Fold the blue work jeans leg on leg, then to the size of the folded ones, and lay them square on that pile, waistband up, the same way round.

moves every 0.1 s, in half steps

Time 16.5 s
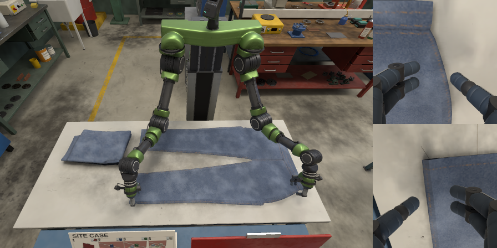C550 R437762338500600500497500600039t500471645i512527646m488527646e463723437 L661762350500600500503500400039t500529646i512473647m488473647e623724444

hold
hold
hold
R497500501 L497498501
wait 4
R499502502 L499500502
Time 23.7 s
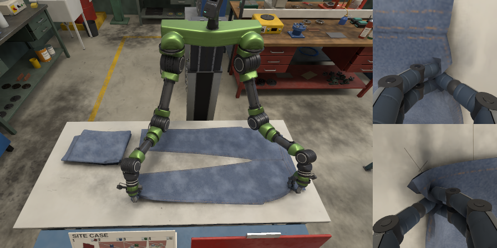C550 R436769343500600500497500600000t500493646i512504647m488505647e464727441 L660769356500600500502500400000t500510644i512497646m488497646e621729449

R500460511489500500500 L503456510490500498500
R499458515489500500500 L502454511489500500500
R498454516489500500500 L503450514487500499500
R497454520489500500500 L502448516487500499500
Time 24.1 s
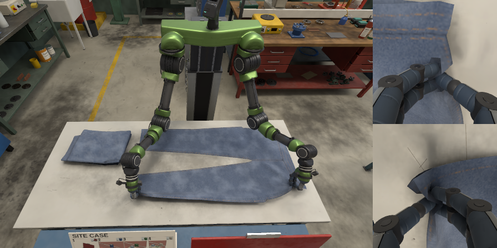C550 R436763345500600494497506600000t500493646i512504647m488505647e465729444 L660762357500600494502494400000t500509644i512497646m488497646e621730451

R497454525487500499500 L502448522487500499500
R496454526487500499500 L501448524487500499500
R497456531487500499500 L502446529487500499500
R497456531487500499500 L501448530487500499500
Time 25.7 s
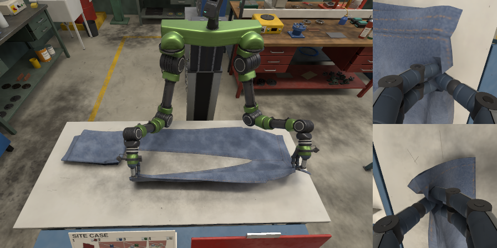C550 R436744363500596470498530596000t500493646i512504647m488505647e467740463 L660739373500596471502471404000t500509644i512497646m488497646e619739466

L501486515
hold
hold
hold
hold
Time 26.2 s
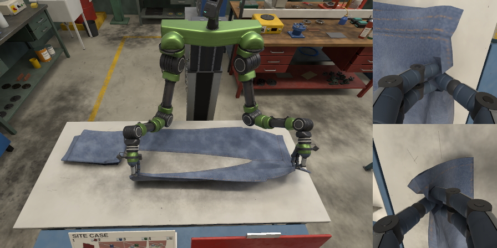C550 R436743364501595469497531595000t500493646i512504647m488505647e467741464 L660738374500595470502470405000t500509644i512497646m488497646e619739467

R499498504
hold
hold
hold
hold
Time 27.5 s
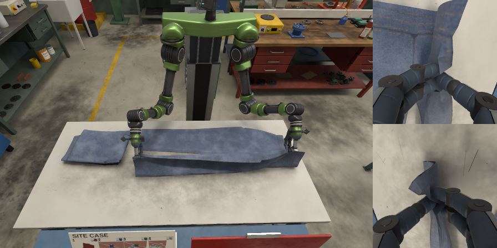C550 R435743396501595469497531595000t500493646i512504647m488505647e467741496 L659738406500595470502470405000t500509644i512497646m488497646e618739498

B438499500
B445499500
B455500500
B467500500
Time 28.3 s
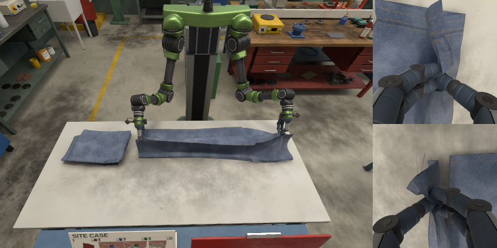C550 R434743424501595469497531595000t500493646i512504647m488505647e466741524 L658738434500595470502470405000t500509644i512497646m488497646e617739526

hold
hold
hold
hold
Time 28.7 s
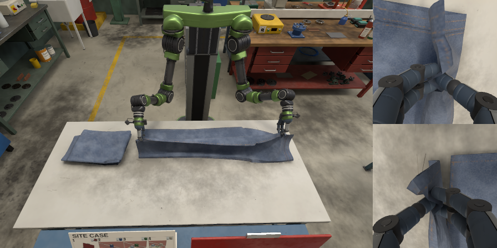C550 R434743424501595469497531595000t500493646i512504647m488505647e466741524 L658738434500595470502470405000t500509644i512497646m488497646e617739526

hold
hold
hold
hold
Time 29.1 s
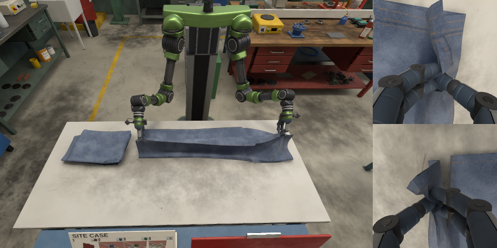C550 R434743424501595469497531595000t500493646i512504647m488505647e466741524 L658739434500595470502470405000t500509644i512497646m488497646e617739526

L502494505
hold
R499498502 L499498502500500500500
hold
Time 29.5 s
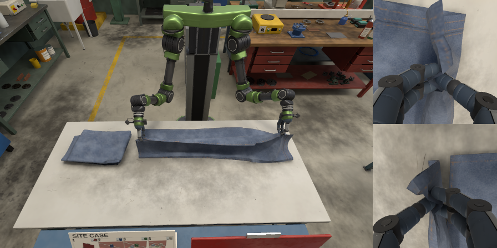C550 R434743424501595469497531595000t500493646i512504647m488505647e466741524 L658738434500595470502470405000t500509644i512497646m488497646e617739526

hold
hold
hold
hold
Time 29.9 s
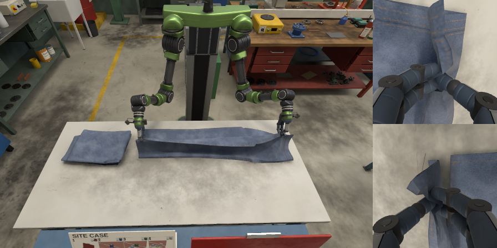C550 R435743424501595469497531595000t500493646i512504647m488505647e466741524 L658739434500595470502470405000t500509644i512497646m488497646e617739526

hold
hold
hold
hold
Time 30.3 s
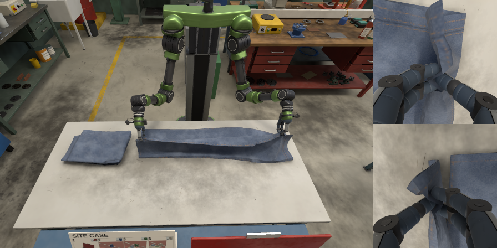C550 R435743424501595469497531595000t500493646i512504647m488505647e466741524 L658739434500595470502470405000t500509644i512497646m488497646e617739526

hold
hold
hold
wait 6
R499500508496500500500 L502498507496500499500
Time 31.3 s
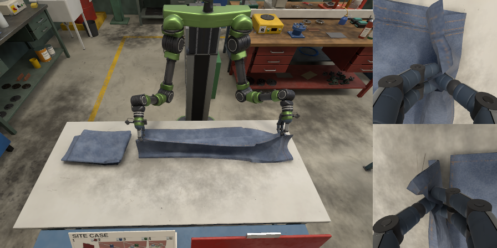C550 R435743424501595469497531595000t500493646i512504647m488505647e466741524 L658739434500595470502470405000t500509644i512497646m488497646e617739526

R499500515494500500500 L502500511492500499500
R498502521489500500500 L502502518489500500500
R496502526487500499500 L502504522487498499500
R497504529485500501500 L501506524485498499500
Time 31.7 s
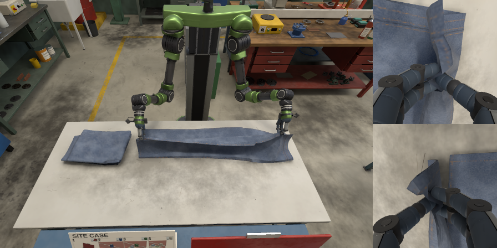C550 R435743425501594466497534594000t500493646i512504647m488505647e467743528 L658739435500594467502467406000t500509644i512497646m488497646e616741529

R496508533483500500500 L501508524481500499500
R497510535481500499500 L503512527479500498500
R496510539479502498500 L502514529479500498500
R497512542478502500500 L503516531477500498500
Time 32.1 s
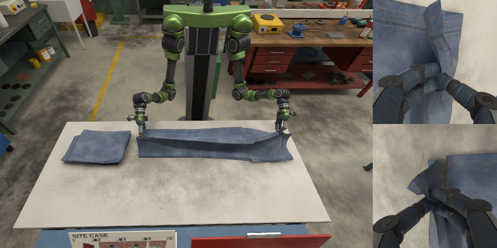C550 R434745431501590456497544590000t500493646i512504647m488505647e470746536 L658742439500590457502457410000t500509644i512497646m488497646e612744537

R499514542477502500500 L503518531475500499500
R498516544477500500500 L503520531475498499500
R498518544475500499500 L502522533475498499500
R495522545475500499500 L502526533475498499500
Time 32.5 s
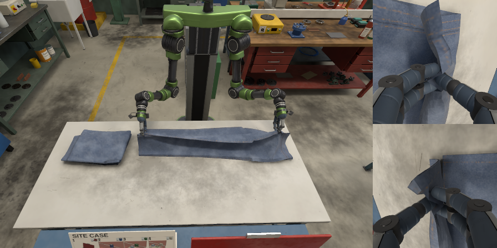C550 R434747437502584445498555584000t500493645i512504647m488505647e476748547 L658745443501584445502445416000t500509644i512497646m488497646e606747546

R495524545475502499500 L502528533475498499500
R493528545475502499500 L503532531475500499500
R493530545474502501500 L501534530475500499500
R494534543476500501500 L502538529475500499500
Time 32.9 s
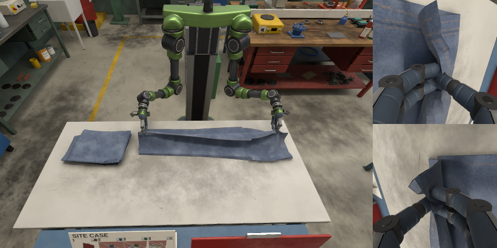C550 R434751444502575434498566575000t500493645i512504647m488505647e483749558 L658750447501576435502435424000t500509644i512497646m488497646e600749554

R497536542477500500500 L502540529475498499500
R495538541477500500500 L503540527477498500500
R496538539477502500500 L503540527478498500500
R494538538481502499500 L501538524481500499500
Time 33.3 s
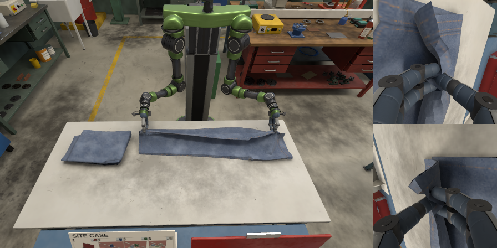C550 R434757450502567425498575566000t500493645i512504647m488505647e490748566 L658756451501567426502426433000t500509644i512497646m488497646e594749560

R497536535485502501500 L502538522484500498500
R496536533487500499500 L501536520485500499500
R497534531487500499500 L502536518487498499500
R497534529489500500500 L502534518489498500500
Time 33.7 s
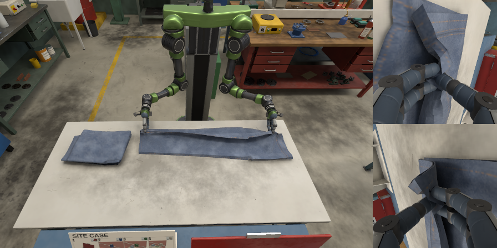C550 R434763455502561420498580560000t500493645i512504647m488505647e495748569 L658763454501561421501421439000t500508644i512497646m488497646e590749563

R496530526491500501500 L502530516490498498500
R497528525492502499500 L501528513492500499500
R497522520494502500500 L500522511492500499500
R497516514 L502514507
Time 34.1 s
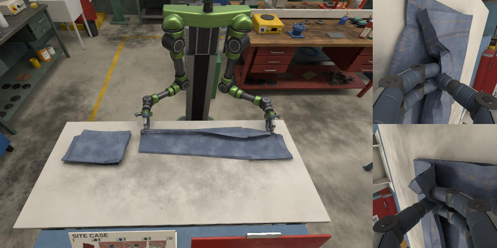C550 R434767458502557418499582557000t500493645i512504647m488505647e498747570 L658768456502557418501418443000t500508644i512497646m488497646e589749564

R497508507497500501500 L502506505
hold
hold
hold
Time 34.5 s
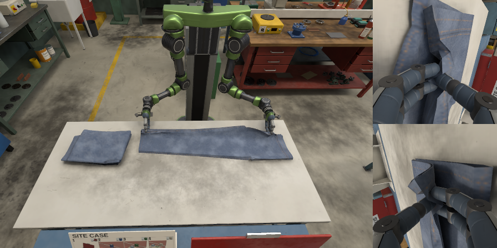C550 R434769459502556417498583556000t500493645i512504647m488505647e498747571 L658769456502556417501417444000t500508644i512497646m488497646e588749564

hold
hold
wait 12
R499498504t500527483i500479488m500478488 L501496503t500478487i500518489m500518489
Rt500511492i500494495m500493495 L500494504t500492495i500503496m500503496
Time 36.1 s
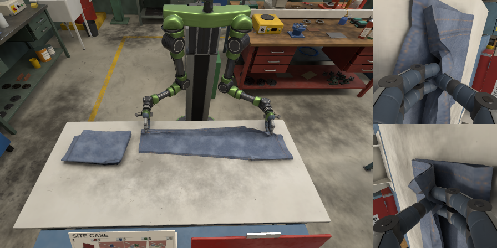C550 R434768459502556417498583556000t500493645i512504647m488505647e498747571 L658769456502556417501417444000t500508643i512497646m488497646e588749564

R498496506t500487499i500515499m500515499 Lt500513501i500483500m500483500
Rt500477500i500525500m500525500 L500494504t500523502i500474501m500474501
R498496506t500473502i500527501m500526501 L500494504t500526503i500473502m500473502
Rt500483501i500516501m500516500 L500494506t500514502i500484501m500484501
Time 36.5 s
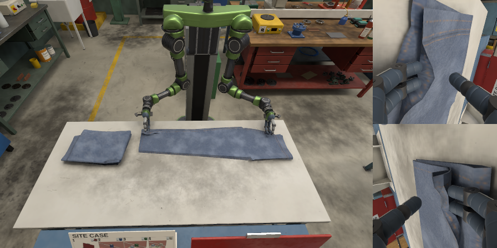C550 R433768460502556417498583556040t500471645i512528646m488528647e498747571 L658768456502556417501417444041t500530645i512472647m488472647e588749564

R500496504t500494500i500506500m500506500 Lt500505500i500494500m500494500
R500496506m500501500 L500496506
R500496511 L500496511
R500498517 L500496517
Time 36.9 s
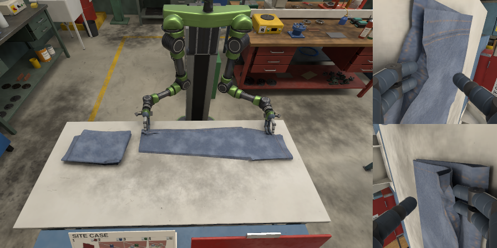C550 R433768460502556417498583556046t500468645i512531646m488531647e499747571 L658768457502556417501417444046t500532645i512470647m488469647e588749564

R499498525 L499496525
R499498530 L499498532
R497498535 L498498538
R499496536 L497496540
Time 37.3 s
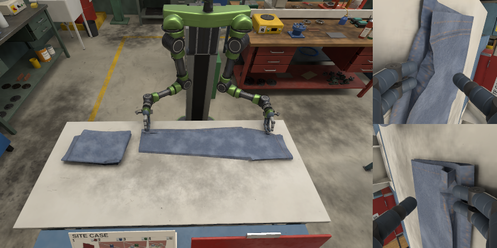C550 R433767465502556417498583556046t500468645i512531646m488531647e501746571 L658767462502556417501417444046t500532645i512470647m488469647e585748566

R498496538503500499500 L499494540502500501500
R499492536 L499492540504500500500
R499488536506500500500 L499488540508500501500
R500484534508500501500 L498480538509500499500
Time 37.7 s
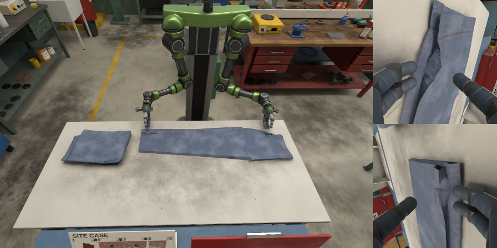C550 R433766471502558418498582557046t500468645i512531646m488531647e505745571 L658766469502558418501418442046t500532645i512470647m488469647e582748567

R499476530511500500500 L499474536511500500500
R498472527511500500500 L499472532509500499500
R498470521509500499500 L497470529508500501500
R499470519508500501500 L499472525508500501500
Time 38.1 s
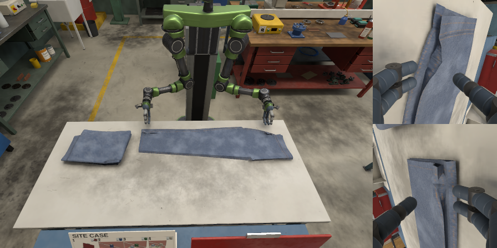C550 R433762475502562422499579562046t500468645i512531646m488531647e507745571 L658762474502562421501421438046t500532645i512470647m488469647e580748567

R499472515506500500500 L499474519
R500476511 L501478515506500500500
R500484506503500499500 L501484509
hold
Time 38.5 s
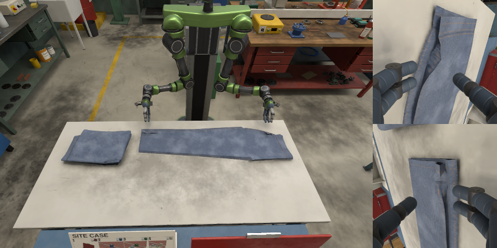C550 R433759476502564423499577564046t500468645i512531646m488531647e507745571 L658759476502564424502424436046t500532645i512470647m488469647e579748567

R499496502
hold
L499498502
hold
R499496502 L499494502
R499486502e500486500 L499484502e500486500
